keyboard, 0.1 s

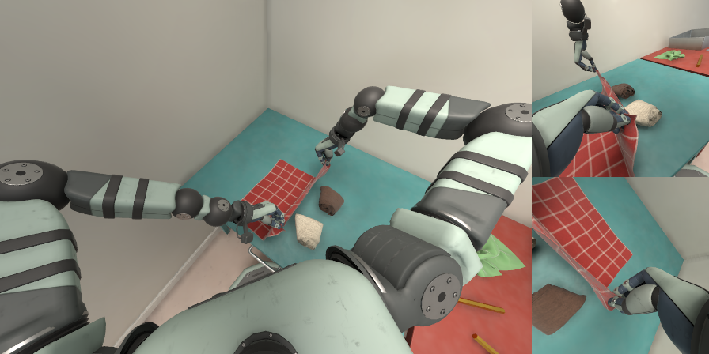R 226 536 395, 32 90 -28, -69 43 59, 0, tips 14 35 105, 19 42 106, 3 40 105, -11 38 103. L 34 538 157, 45 82 -36, -66 4 -75, 0, tips 15 -43 104, 17 -55 105, 3 -43 107, -10 -43 102. Base. Head -20 58. Camera 1491, 0 85 53, 100 0 0

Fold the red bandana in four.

R> a5 f6 w4 k1 l1 L> a5 f6 w5 k1 l2
